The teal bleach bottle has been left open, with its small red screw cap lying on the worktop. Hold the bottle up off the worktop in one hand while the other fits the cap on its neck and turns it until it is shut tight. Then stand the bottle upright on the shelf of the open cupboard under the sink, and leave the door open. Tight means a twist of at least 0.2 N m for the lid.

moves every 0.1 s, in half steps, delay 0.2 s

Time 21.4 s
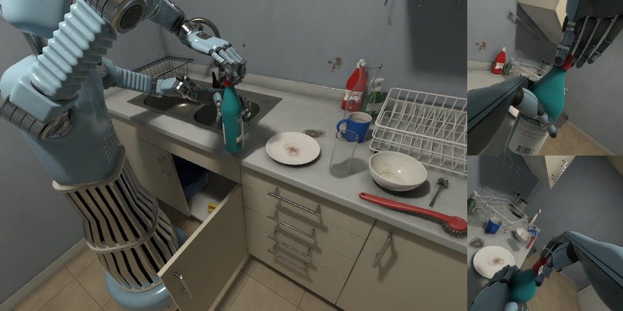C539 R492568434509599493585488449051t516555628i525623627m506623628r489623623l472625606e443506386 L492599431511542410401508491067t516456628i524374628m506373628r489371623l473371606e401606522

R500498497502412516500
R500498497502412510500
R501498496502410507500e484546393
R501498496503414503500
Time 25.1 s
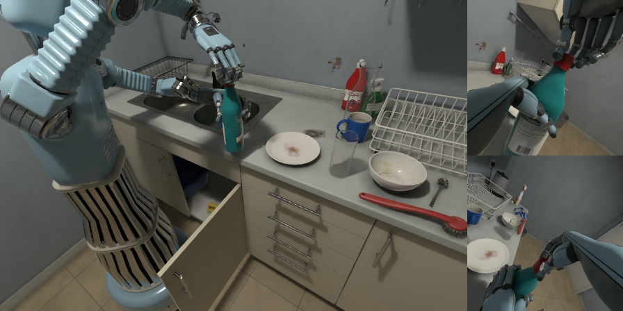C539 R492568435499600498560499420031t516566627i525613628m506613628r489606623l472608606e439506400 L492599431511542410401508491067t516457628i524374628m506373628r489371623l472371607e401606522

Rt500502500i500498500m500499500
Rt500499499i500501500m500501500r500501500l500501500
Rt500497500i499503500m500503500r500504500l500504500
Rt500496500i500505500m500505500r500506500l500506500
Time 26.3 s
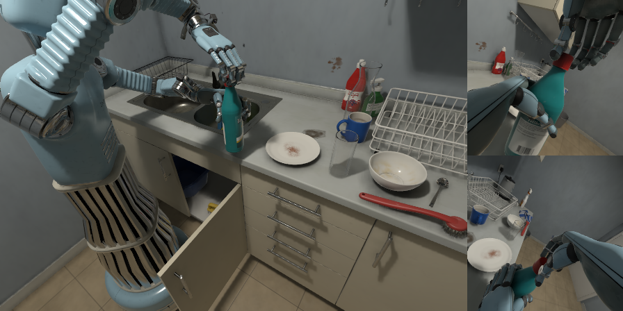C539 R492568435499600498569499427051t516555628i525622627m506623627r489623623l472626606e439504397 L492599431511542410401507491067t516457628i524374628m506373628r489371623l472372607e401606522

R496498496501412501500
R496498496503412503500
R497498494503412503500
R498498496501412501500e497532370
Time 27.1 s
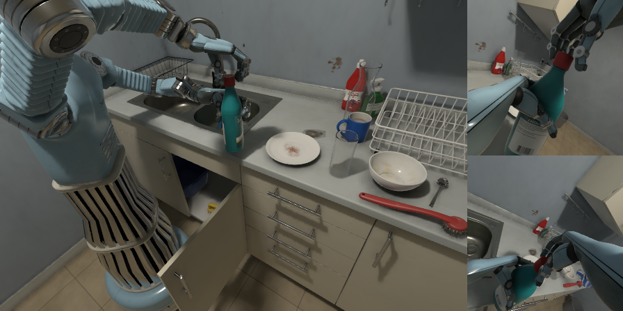C539 R491568434499600497588503547050t516556628i525622627m506622627r489623623l473626606e437505348 L491599431511542410401508491067t515457628i524374628m506373628r488371623l473371607e401606522

R501496499503472500500
Ll501502501
hold
hold
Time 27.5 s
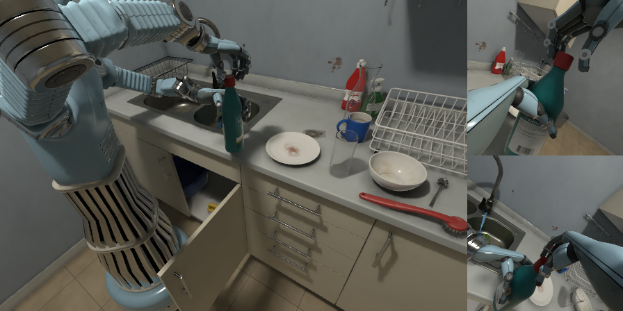C539 R491567433499600498568502573050t516556628i525622627m506622627r489623623l473626606e438514337 L492599431511542410401507491068t515458628i524374628m506373628r488371623l473371607e401606522

R500500500t500504500i500495500m500495500r500495500l500495500
R501500501
Rt500504500i500495500m500495500r500495500l500495500
Rt500503499i500495500m500495500r500495500l500495500
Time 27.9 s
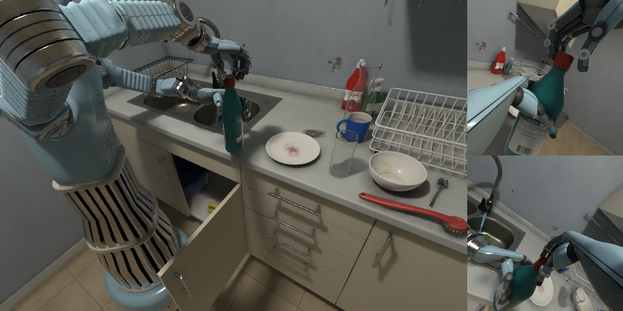C539 R492567433499600498569502573045t516558628i525619627m506620627r489620623l472623606e438514337 L492599431511542410401508491068t515457628i524374628m506373628r488371623l473371607e401606522

Rt500503499i500495500m500495500r500495500l500495500
Rt500503499i500499500m500495500r500495500l500495500
Rt500505500i500501500m500495500r500495500l500495500
R497498500500502500500t500503500i500497500m500499500r500496500l500495500
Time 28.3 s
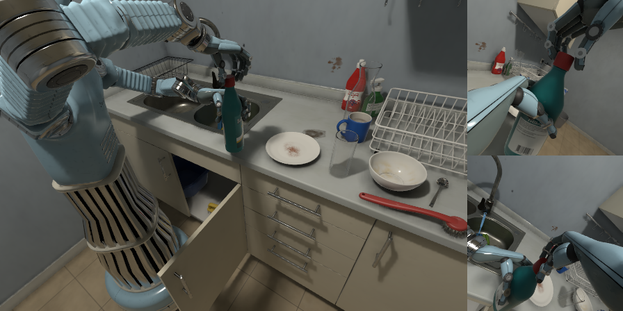C539 R492568434499600498569502573036t516562627i525614628m506614628r489614623l472617606e438514337 L492599431511542410401508491068t515458628i524374628m506373628r488371623l473371607e401606522

R497500500499518501500t501511499i499491499m500497499l500497500e493480516 Ll501501500
R497500500497540500500t501514498i499489498m500495498
R494500503499562499500t501515498i499490498m500494498
R496498504499576499500t501515497i499488498m500493498
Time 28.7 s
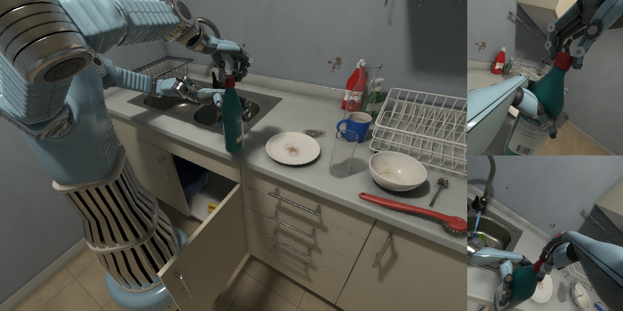C539 R492568433498600498576503565031t516566627i525613628m506613628r489609623l472611606e437512338 L492599430511542410401508491068t515457628i524374628m506373628r488371623l473371607e401607522

R497498503497582497500t501516497i498486498m500491498e501450603
R497500503497582497500t502517496i498485497
R497500503499568499500t502520495i498482496m500487497r500496500l500496500
R499500501497552500500
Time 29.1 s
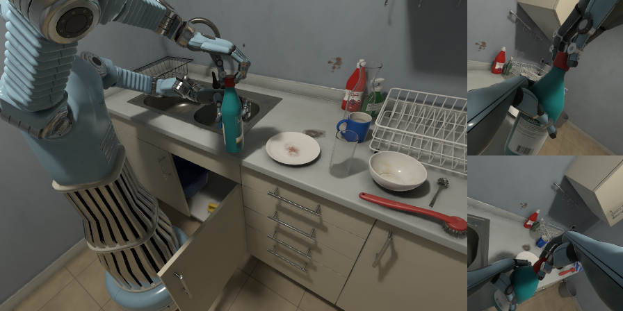C539 R492568434499600499599502513029t515568627i525614627m506614627r489609623l472611606e437502355 L492599431511542410401507491068t515457628i524374628m506373628r488371623l473371607e401606522

R499500499497542500500
R497498500499534501500e496494557
R496498502499532501500
R496500502500532500500
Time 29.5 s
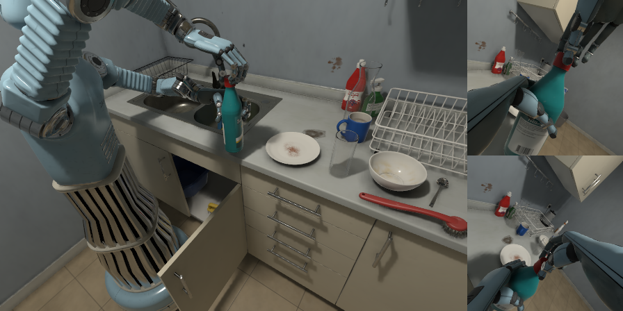C539 R492568434499600498597500475028t514569626i526613627m507614628r489605623l472608606e437499373 L492599430510542410401507492068t515457628i524374628m506373628r488371623l473371607e401606523

R499500501500532500500t506519496m499485497
R500500500499532501500
R500500500499532501500
R497500500499532501500
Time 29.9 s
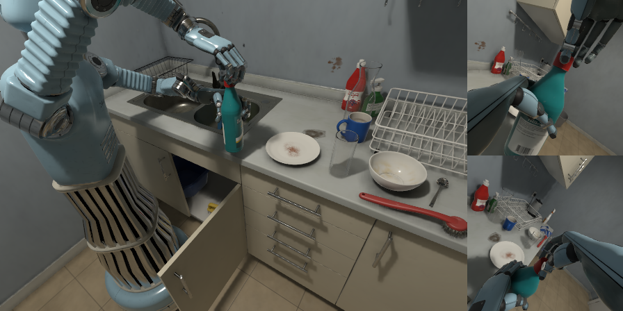C539 R492568435499600498588500452028t513569626i526613627m506615628r489605623l472608606e437499384 L491599431510542410401507492067t515457628i524374628m506373629r488371623l473371607e401606523

R497500500500532500500 L500496500500496497500t501487501r501504500l500502501
R499498501500530500500
R499498499500520503500
R499500499
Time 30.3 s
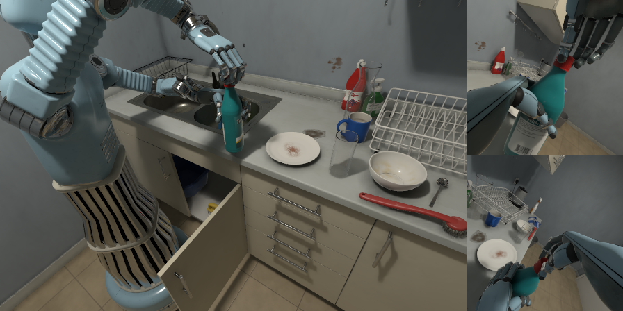C539 R492568435500600498575499434028t513569626i526613627m506615628r489605623l472608606e437501393 L492599431511542410401508492067t515457628i524375628m506373629r488371623l473371607e401606523

Rt508519496m500485496
hold
Rt506514497i497487498m500488497 L499496501
Rt501505499i499496499m499496499
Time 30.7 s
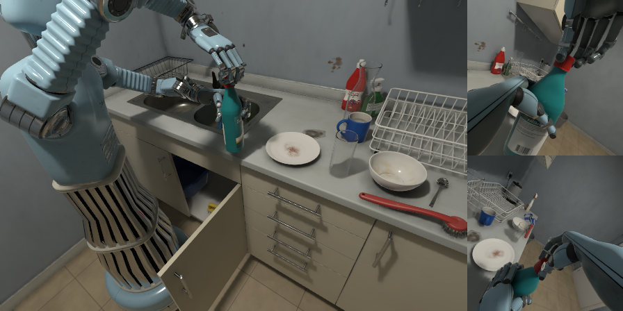C539 R492568435499600498571499430028t513569627i526612627m507615628r489605623l472608606e438503395 L492599430511542410401508492067t515457628i524375629m506373629r489371623l473371607e401606523

Rt499499499i500501500m499501500r500501500l500501500
Rt499497499i500504500m500503500r500504500l500504500
Rt500496500i500505500m500505500r500506500l500506500
R499500499500502500500t502486501i499513499m500512499r500518500l500518500
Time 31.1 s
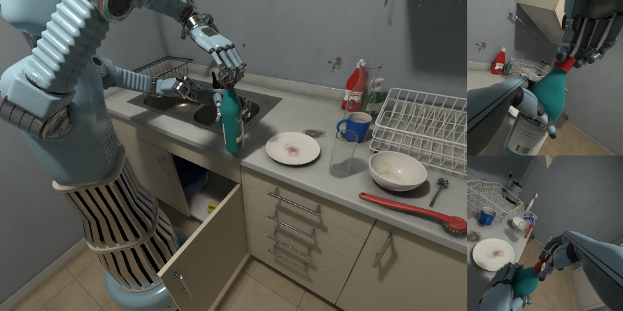C539 R492568435499600498571500430032t512567626i526613627m506617628r489606623l472608606e438503395 L492599431511542410401508491067t515457628i524375629m506373629r489371623l473371607e401607522

Rt504485501i499512499m500509499r500514500
Rt503490501i499506500m500502500r500511499
R497496500t502498500i499500501
R497488500i500498501m500497500
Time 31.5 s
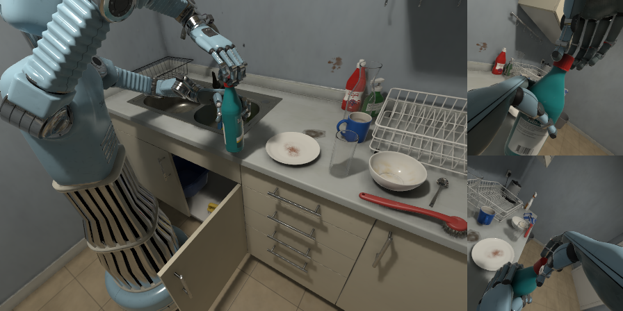C539 R492568435498600498570500429056t515554628i525626627m506627627r489622623l472626607e438503396 L492599431512542410401508491067t515457628i524375628m506373629r489371623l473371608e401607522

R499478499
R501466499i500499500
R507458496501496499500 L497496497501502501500
R527454484498486496500 L487494488501506501500
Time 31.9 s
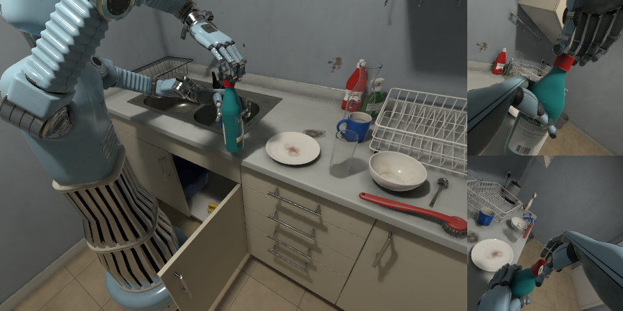C539 R492565435498600498570500429053t516554628i525624628m506624627r489625622l472627606e437502395 L492599431512542410401508490067t515457628i524375628m506373629r489371623l473371608e401607522

R546454472497478494500 L475490474500510500500
R554458466498472493500 L461492457500516500500
R557462463498470493500e497486439 L447498449501520499500t502487501m499507499l500501500
R557462463498470493500 L432514449501522499500
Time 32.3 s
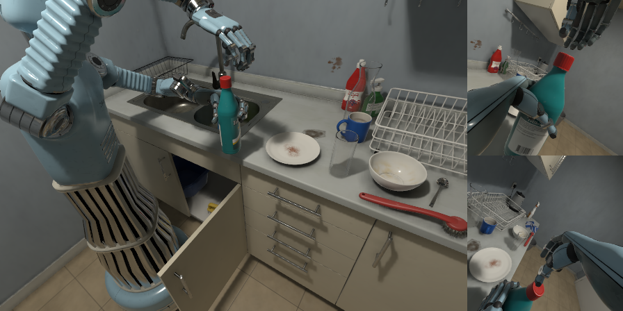C539 R498556432501600497577497436053t516555628i525624628m506624627r489625622l472627606e436499390 L489598428508542409400507495067t515457628i524375628m506373629r489371623l473371608e401606522

R559462465498468493500 L427532455500524500500
R560464463500468492500 L426550468500522500500
R559464465500470492500 L426560482500516500500e452514515
R552468469498474493500 L428566497501510499500
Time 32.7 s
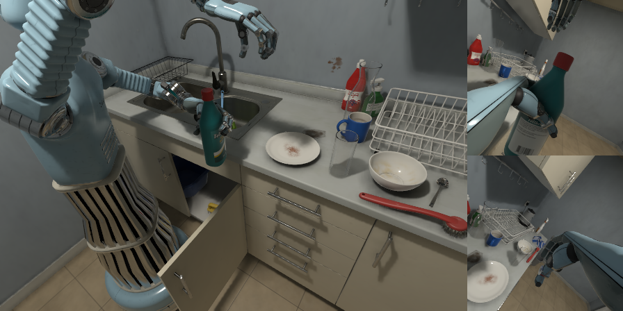C539 R512547424506600496590493456053t516555628i525624628m506624627r489625622l472627606e437498376 L474602417493542410401508511067t516457629i524375628m505373629r489371623l473371607e399608522

R543472475498478493500 L428570509501508499500
R532480481500484494500 L430570516
R522486485500488494500 L430570521501500501500
R510492493 L428566526501496501500
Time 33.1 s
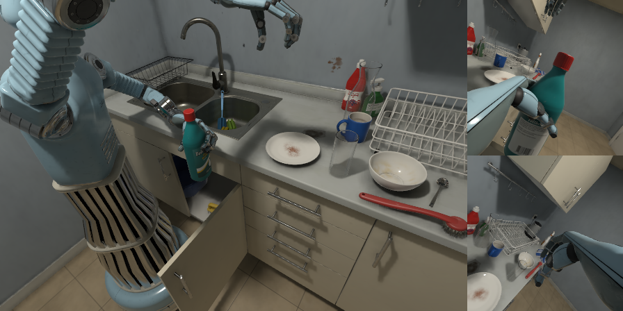C539 R525540417512599497597488477053t516555628i525624628m506624627r489625622l472627606e437500365 L456619416485542411402509520067t516457629i524375628m505373629r489371623l473371607e385612525

R501496499 L429564531500492500500
R499498501500500500500 L430562535500484500500
L437558531501476501500
L469542512500470500500
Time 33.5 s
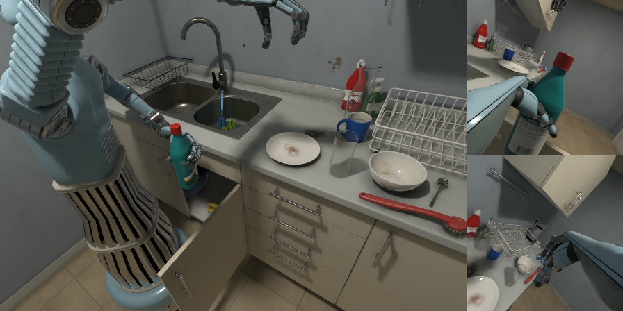C539 R527539415514599497597486481053t516555628i525624628m506624627r489625622l472627606e438501362 L443633421489542410402509516067t516457629i524375628m505373629r489371623l473371607e362616525

L504528493500468500500
L536520477501474501500
R500500500 L550516468501482501500
L545510471500490500500t500487500r500503501
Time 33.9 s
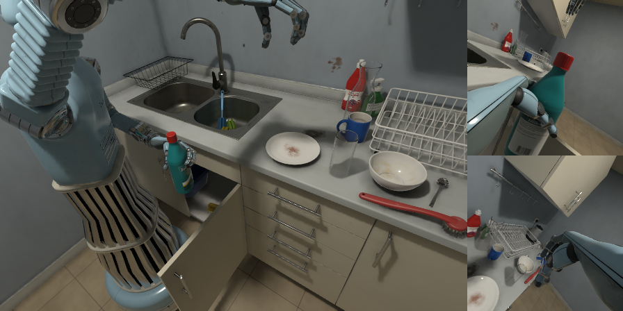C539 R527539415513599497597487481053t516555628i525624628m506624627r489625622l472627606e438501362 L437644424510542410401508493067t516457629i524375628m505373629r489371623l473371607e335624509

L532506478500494500500
L521502487
L510500493
R499500499
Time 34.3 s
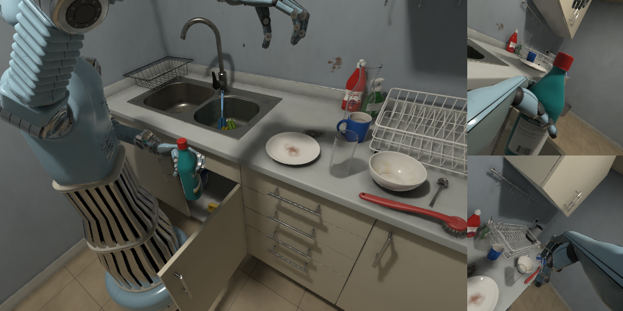C539 R527539415513599497597486481053t516555628i525624628m506624627r489625622l472627606e438501362 L446647419517542411401508486067t516458628i524375628m505373629r488371624l473371607e338633494

hold
R499498499
hold
L500498500
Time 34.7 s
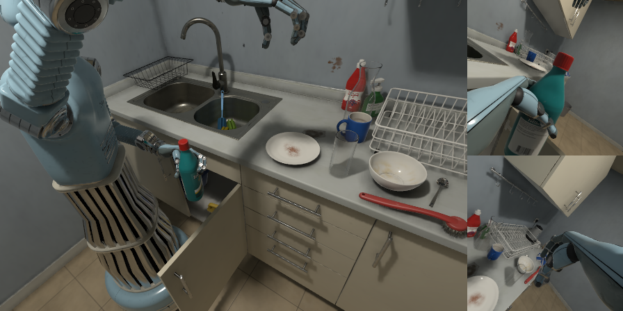C539 R527539415513599497597486481053t516555628i525624628m506624627r489625622l472627606e438501362 L447647418517542411401508485068t516458628i524375628m505373629r488371624l473371607e339633493

hold
R499500501
hold
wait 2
R499502501 L499498501
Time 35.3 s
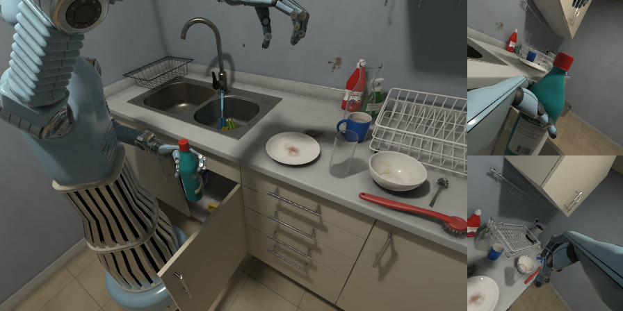C539 R527539415513599497597486481053t516555628i525624628m506624627r489625622l472627606e438501362 L448647417517542411401508485068t516458628i524375628m505373629r488371624l473371607e339633493

R499508501e504510498 L499504501e500506500
R500516500e508522494 L499514501e497516497
R501524499e511534491 L500522500e497524494
R501532499e514540491 L500528500e496530493
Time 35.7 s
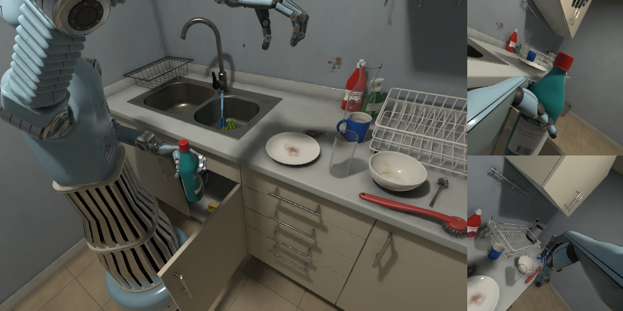C539 R527540416513599497597486481053t516555628i525624628m506624627r489625622l472627606e438501362 L447649418517543411401508485068t516458628i524375628m505373629r488371624l473371607e339634493

R500538500e514546491 L500534500e496536493
R500546500e515550490 L499542501e496538493
R500552500e518552490 L499548501e496538493
R500548500e517550491 L499546501e497538494
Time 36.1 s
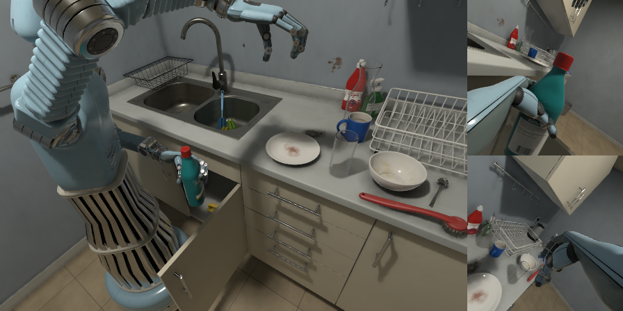C539 R527547416513599497597486481053t516555628i525624628m506624627r489625622l472627606e441510360 L448655417517542411401508485068t516458628i524375628m505373629r488371624l473371607e338641491

R500540500e515548493 L500538500e498538496
R499536501e514546494 L500534500e500536497
R497538500500500503500e514544494 L497536500500500503500e499536499
R500540500e514546494 L497538500t499486501m501506499r500503500e497536497
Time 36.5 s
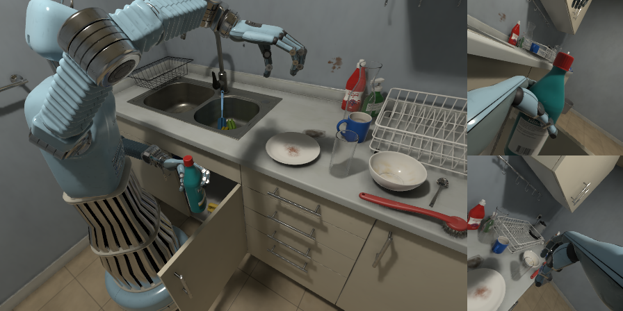C539 R528559416513599497597486481053t516555628i525624628m506624627r489625622l472627606e445522358 L448667418517542411401508485068t516458628i524375628m505373629r488371624l473371607e337649490

R500542500e515548493 L500540500e498536496
R500540500e514546494 L500536500e500536497
R500540500e514546494 L499536501e499536499
R499540499e515546493 L499536501e499536499
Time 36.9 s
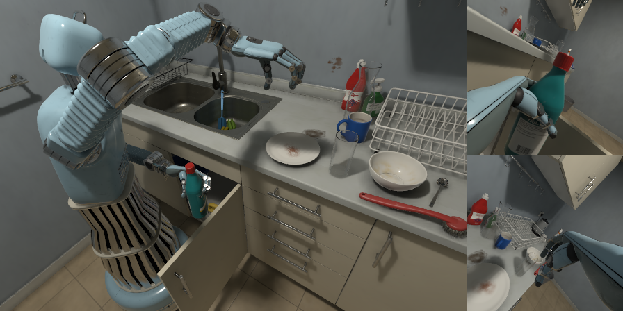C539 R528567416512599497597487481053t516555628i525624628m506624627r489625622l472627606e448532357 L447675417516542411401507485067t515457628i524375628m506373629r488371624l473371607e337657489

R500538500e514546494 L500536500e499534499
R499540501e517546494 L500538500e500534497
R499540501e517546494 L499538501e499532499
R500538500e515544495 L499536501e499532499
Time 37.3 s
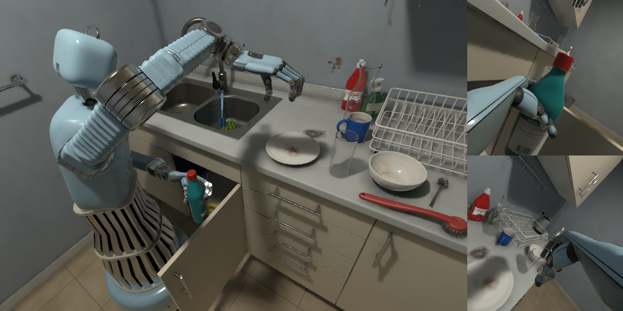C539 R528577416512599498597487481053t516555628i525624628m506624627r489625622l472627606e451542355 L448685417516543411401507485067t514457628i524375628m506373629r488371624l473371607e337665489

R499536499e515544495 L499532501e499532499
R500536500e515546495 L500532500e499532499
R500538500e517546494 L500536500e499532499
R497538500e517546494 L499536501t502487500m500507498r500503500e499532499
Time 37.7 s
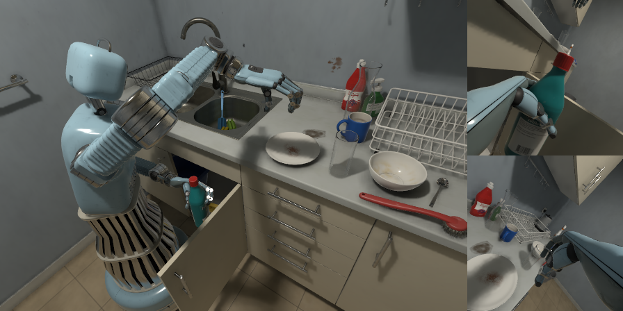C539 R528586416512599497597487481053t516555628i525624628m506624627r489625622l472627606e455553354 L447694418516543411401507485067t514457628i524375629m506373629r488371624l473371607e337673488

R497538500e518548495 L499536501e499532499
R499538501e520550497 L499536499e500532500
R500538500e518548495 L499536499e500532500
R499538499e518550495 L500536500e500532500
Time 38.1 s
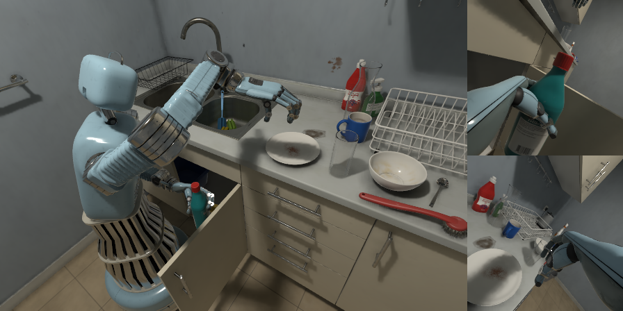C539 R528595416512599498597487481053t516555628i525624628m506624627r489625622l472627606e459563353 L447703418516543411401507485068t515458628i524374628m506373628r488371624l473371607e337680488

R499538499e521552495 L499538501e500532500
R497540500e523552497 L499540501e500532500
R497538500e523552497 L499538501e501530499
R497536500e521550498 L500534500e501530499
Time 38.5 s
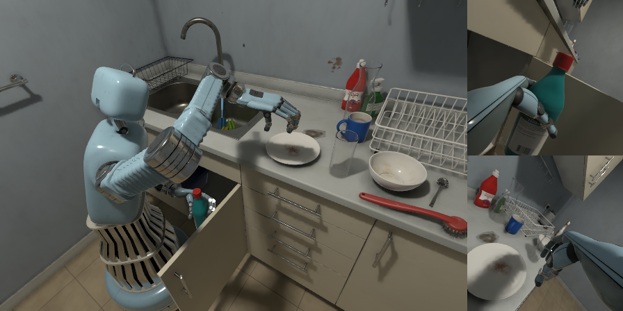C539 R528604416512599498597487481053t516555628i525624628m506624627r489625622l472627606e463574352 L447712417516543411401507485068t515458628i524374628m506373628r488371623l473371607e337687488

R497536500500500500500e521550498 L500534500e501530499
R497530500e523550500 L500530500501500499500e499528499
R496522499e521546501 L500522500e499526499
R496514499500500500500e516534501 L499514501e499518499
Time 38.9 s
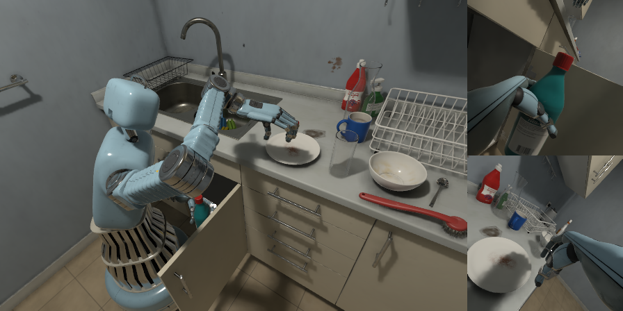C539 R528612416513599498597487481053t516555628i525624628m506624627r489625622l472627606e468586351 L447721418516543411401507485068t515458628i524374628m506373628r488371623l473371607e337694488

R497506500e510520501 L499506501499500499500e499508499
Re506508500
R497500500 L500498500
R500502500500500500500
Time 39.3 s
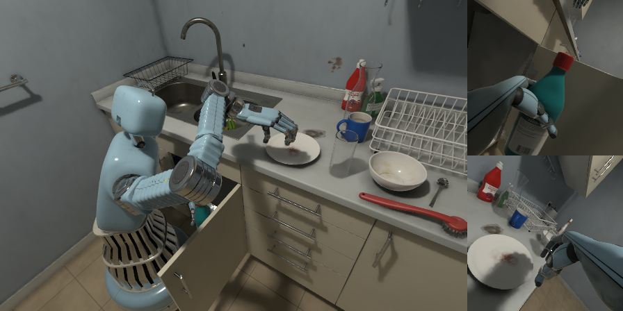C539 R527615416513599498597487481053t516555628i525624628m506624627r489625622l472627606e471594351 L448723418517542411401508485068t515458628i524374628m506373628r488371623l473371607e337698487

R500504500
hold
hold
Le494498489
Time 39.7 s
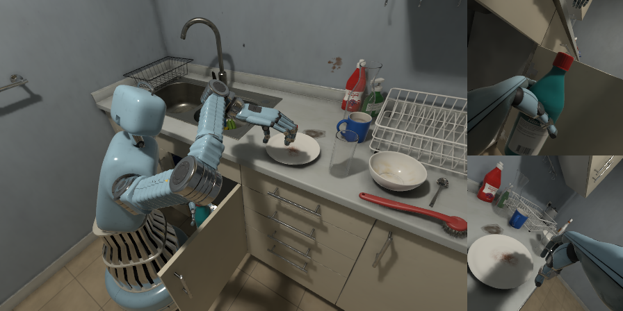C539 R527615416513599498597487481053t516555628i525624628m506624627r489625622l472627606e472594351 L448723418517542411401508485068t515458628i524374628m506373628r488371623l473371607e337698487

Le491498480
Le490496479
Le490494476
Le488494472
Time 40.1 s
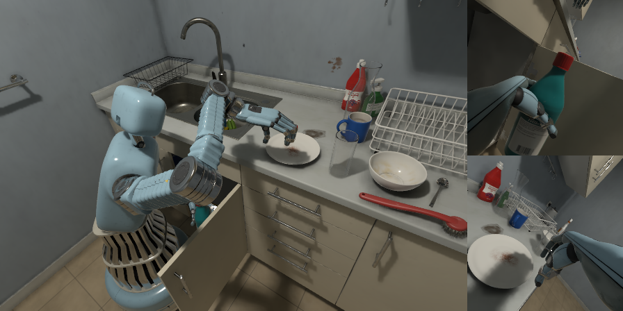C539 R527615415513599498597487481053t516555628i525624628m506624627r489625622l472627606e472594351 L448723417517542411401508485068t515458628i524374628m506373628r488371623l473371607e336698485

Le488494469
Le485492461
L500506506501498499500e491494475
L503518517501494499500
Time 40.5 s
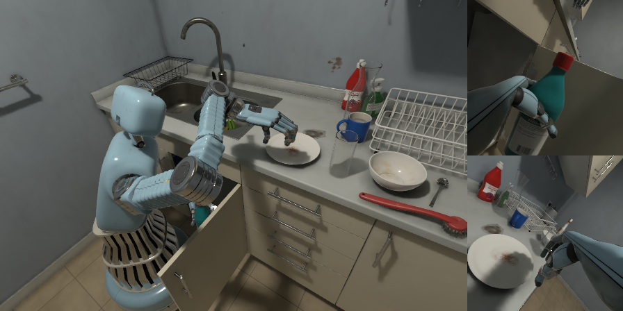C539 R527615416513599498597487481053t516555628i525624628m506624627r489625622l472627606e472594351 L448723418517542411401508485068t515458628i524374628m506373628r488371623l473371607e334697480

L508534530501488501500
L514548541501484501500
L517560549501482499500
L520568555501480499500
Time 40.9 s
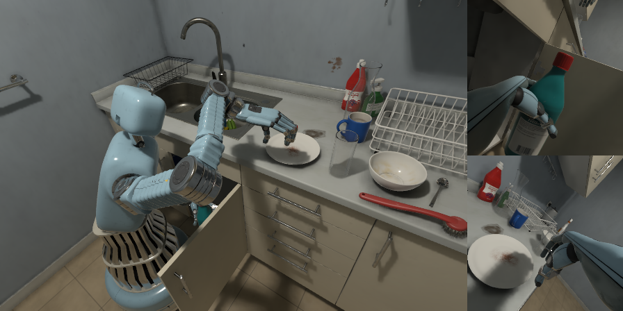C539 R527615416513599498597487481053t516555628i525624628m506624627r489625622l472627606e472594351 L450730422523542412403508478068t516457628i524374628m506373628r488371623l473371607e334697479

L523570560501478501500
L525570560501476501500
L527568562503476500500
L528566560503476500500
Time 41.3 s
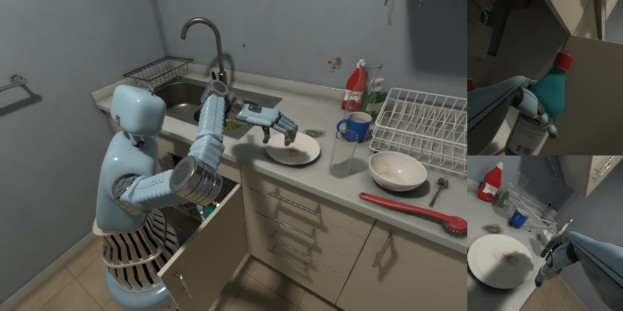C539 R527615416513599498597487481053t516555628i525624628m506624627r489625622l472627606e472594351 L455745435537542417407508463068t516457628i524374628m506372628r488371623l473371607e343701491

L532564562503476500500
L535562561504476501500
L540558563503476503500
L544554564501476501500
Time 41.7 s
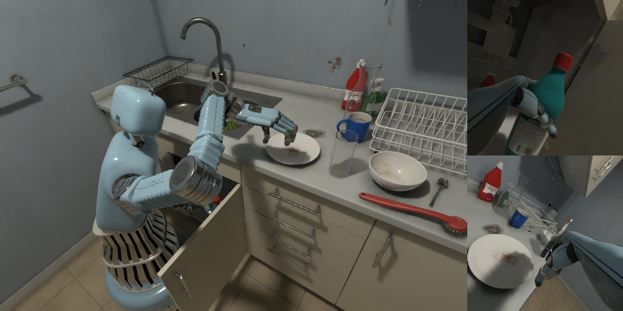C539 R527615416513599498597487481053t516555628i525624628m506624627r489625622l472627606e472594351 L463760450551543426416509447068t516457628i524374628m506372628r488371623l473371607e351706493

L551546563503478500500
L558536561501478501500
L565528557501478501500
L572524549501480501500
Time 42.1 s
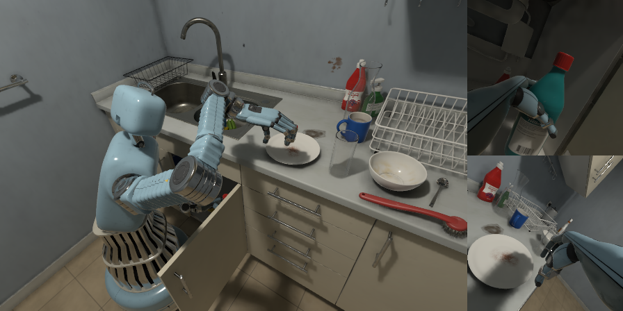C539 R527615416513599498597487481053t516555628i525624628m506624627r489625622l472627606e472594351 L473771462562543435425510435068t516457628i524374628m506372628r488371623l473371607e362712490

L554532533501484501500
L519550515501488501500
L494554506503490503500
L492542503501492501500
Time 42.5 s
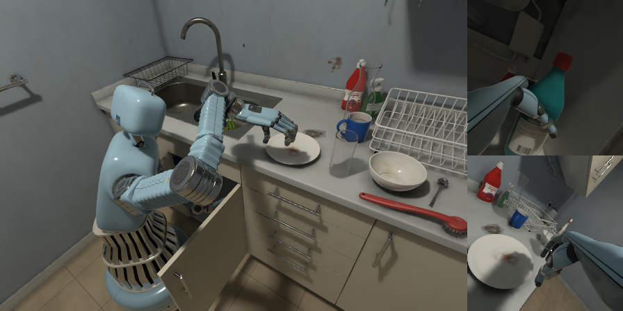C539 R527615416513599498597487481053t516555628i525624628m506624627r489625622l472627606e472594351 L488780474572543445436510424068t515457628i524374628m506372628r488371623l473371607e376718486

L493526504
L493514502
L497506500
hold
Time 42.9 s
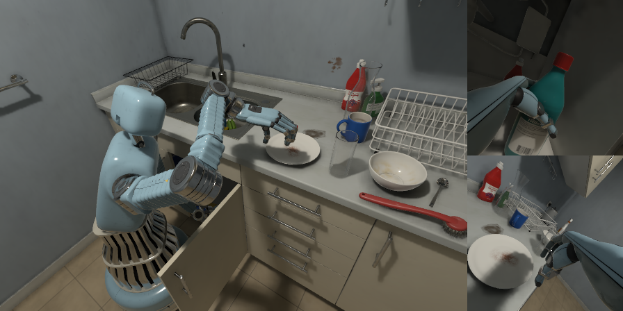C539 R527615416513599498597487481053t516555628i525624628m506624627r489625622l472627606e472594351 L486789475574543448439510421068t516457628i524374628m506372628r488371623l473371607e384719482

hold
hold
hold
hold
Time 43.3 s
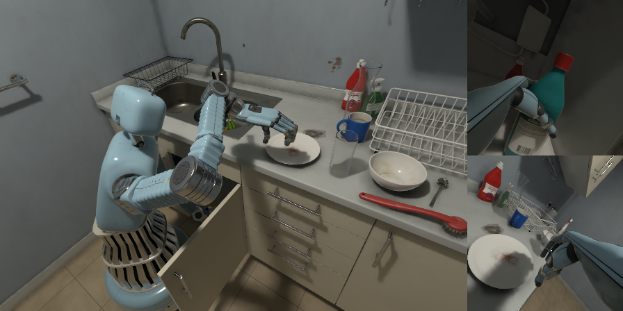C539 R527615416513599498597487481053t516555628i525624628m506624627r489625622l472627606e472594351 L486789475574544448439510421068t516457628i524374628m506372628r488371623l473371607e385719482

L500498503
hold
hold
hold
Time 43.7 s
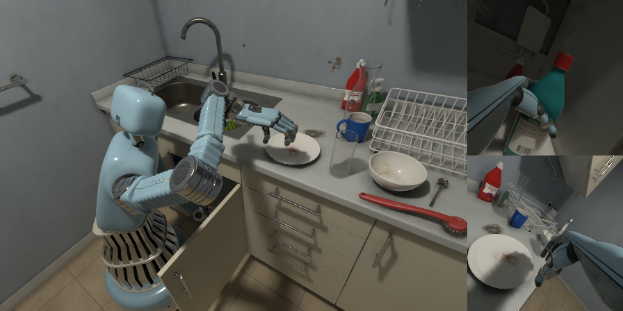C539 R527615416513599498597487481053t516555628i525624628m506624627r489625622l472627606e472594351 L486790475574544448439510421068t516457628i524374628m506372628r488371623l473371607e385719482

L500500500
L500506500
L500508500
L499508501
L497508500
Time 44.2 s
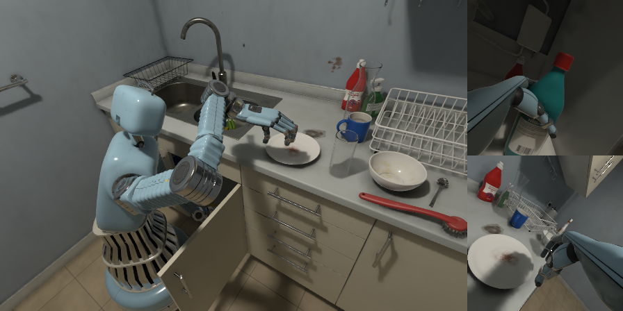C539 R527615416513599498597487481053t516555628i525624628m506624627r489625622l472627606e472594351 L486791475574544448439510421068t516457628i524374628m506372628r488371623l473371607e386719482

L500508500
L500508500
L499510501500498503500
L499496501500500500500
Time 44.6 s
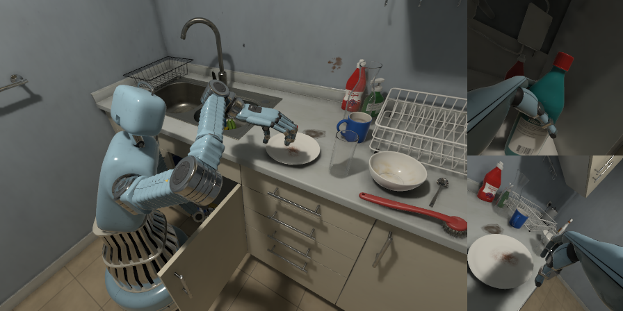C539 R527615416513599498597487481053t516555628i525624628m506624627r489625622l472627606e472594351 L486793475574543448439510421068t516457628i524374628m506372628r488371623l473371607e389720481

L496496502500500500500
hold
hold
hold
